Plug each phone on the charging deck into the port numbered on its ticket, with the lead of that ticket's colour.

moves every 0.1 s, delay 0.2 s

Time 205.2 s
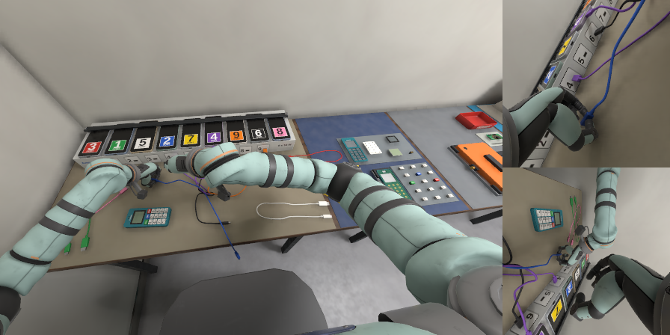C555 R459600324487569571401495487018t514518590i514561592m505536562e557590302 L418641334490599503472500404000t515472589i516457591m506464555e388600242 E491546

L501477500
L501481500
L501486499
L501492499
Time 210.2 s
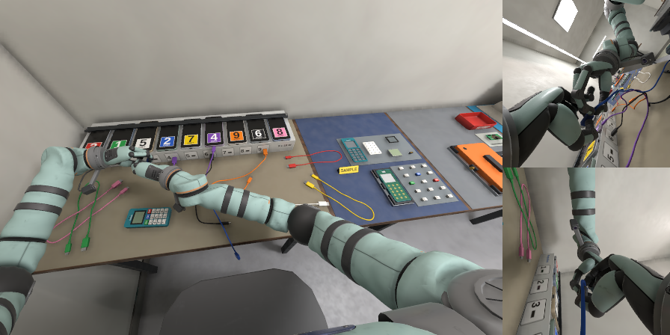C555 R425611330452552571420441489000t515530590i516544591m505537556e536606283 L428611333565569530429570492000t515472590i516457591m506463553e390599249 E491546

Rt500502499i500498499m500500501 Lt500502500
Rm500500503 Lt500502499i499498499
Rm500500503 Lt500503500i499498500
Ri500499499m500500503 Lt500506500i499493500m500500501
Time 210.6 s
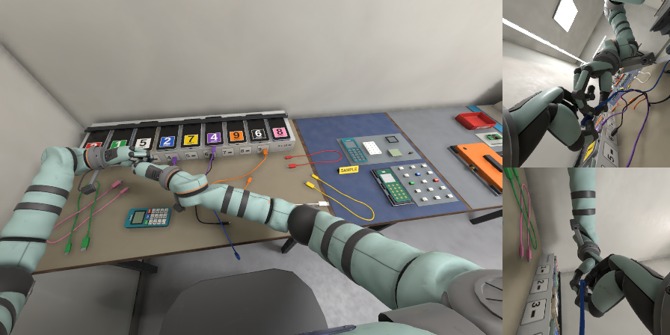C555 R425611330452552571420441489000t515530590i516544592m505537555e536606283 L428611333565569530429570492001t515473590i516456592m506463553e390599249 E491546

Rm500500503 Lt499510500i498486500m500501505
Rt500501500 Lt499508500m500502506
Lt500503500m500501506
Rm500500501 Lt500499500m499500505
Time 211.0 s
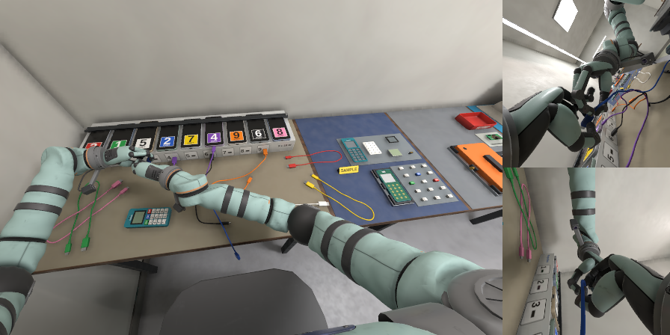C555 R425611330452552571420441489000t515530590i516544592m506537558e536606283 L428611333565569530429570492010t514479590i515449592m506463554e390599249 E491546

hold
hold
Rm500500501
Lm500500501
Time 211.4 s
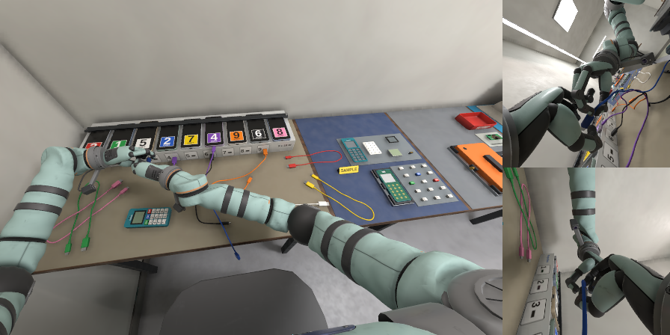C555 R425611330452552571420441489000t514529591i516545592m506536560e536606283 L428611333565569530429570492017t514482590i514441591m505464561e390599249 E491546

R501498499500500499500 L501498499500500502500
R501498499500500496500 L501498499499500505500
R500497499500499491500 L501497499498500512500
R500497500501499485500 L502497499497501521500
R501498500502500481500 L502496499496501528500
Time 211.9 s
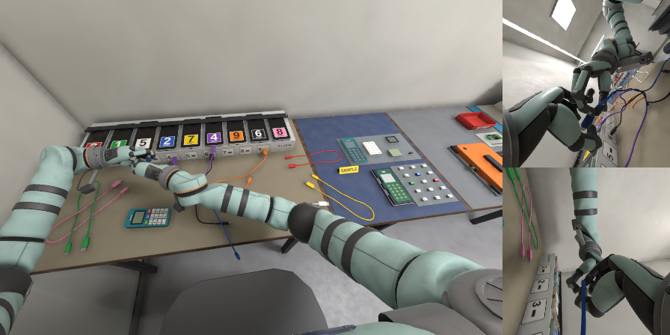C555 R425611330454553571419443489000t514529591i516545592m506536561e536605284 L428611333563572529427568492016t514481590i514441591m505464562e390598249 E491546

R501498499503500479500e491466526 L502495499495500531500
R501498498503500479500 L502494499496500531500
R501498499502500480500 L502496499496500529500
R500498498501500481500 L501505499496500521500
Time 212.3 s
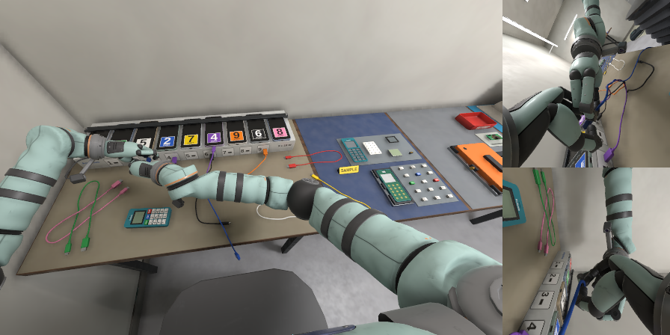C555 R425611330468561572407466488000t514529591i516545592m506536561e534593295 L427611333531592524407534489016t514481590i514441591m505464562e383589252 E491546

R500498498501500482500 L501517498496500513500
R500498497502499482500 L501526498496499506500
R500499498503499482500e480474502 L501531499495499501500
R499503498503500485500e480474501 L501535498495499500500
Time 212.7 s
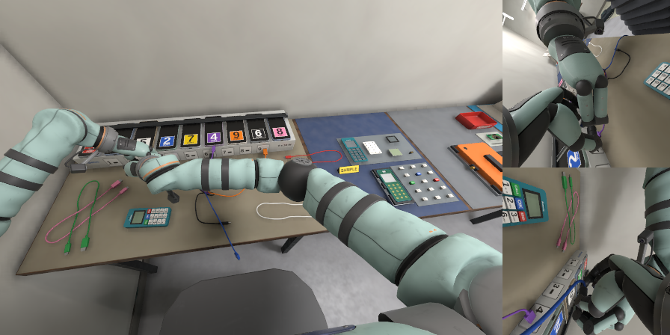C555 R426611329487566574401495487000t514529591i516545592m506536561e527582299 L426615333499598519401502488016t514481590i514441591m505464562e382581256 E491546

R500508500502501489500e483478499 L501537497497499499500t500500501
R501518501499501493500e487485497 L501533496499500499500
R502527502497501497500i500499500e489491496 L501526497500500500500
R502531502496502499500e490495495 L502521497
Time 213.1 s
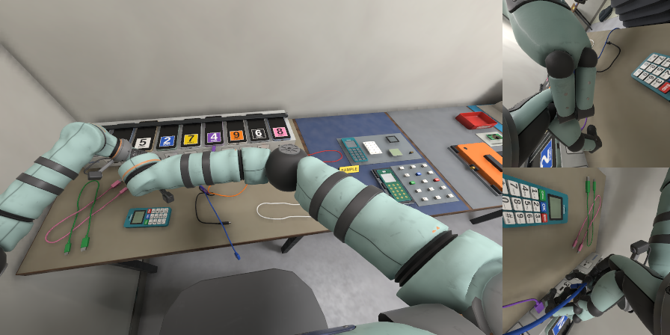C555 R426614328502564577403519486000t517529591i516544592m505536561e520572300 L426629333498599511401500487016t514481590i514441591m505464562e386587257 E491546

R502534502495502500500e490503492 L502516498t501499500
R502534502495501500500 L501512498
R502533502495501500500 L501510497
R502527500496501500500 L501508498
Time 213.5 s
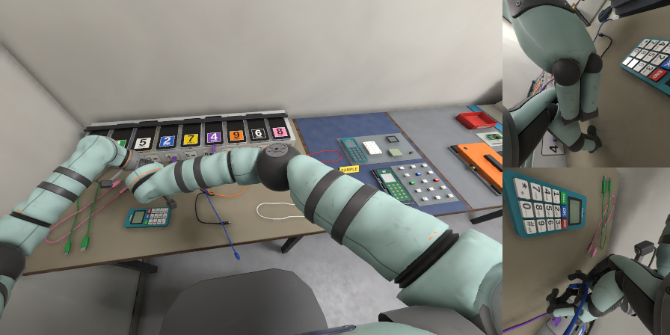C555 R426628328505567574403522487000t515530591i516544592m506536560e515570297 L426639332498600509401499487016t513481591i514441591m505464562e389591257 E491546

R502519499497501500500 L501504499
R501512499497500500500 L501501499
R501507499 L501500499
R501503499499500501500i500502500 Lt500500499
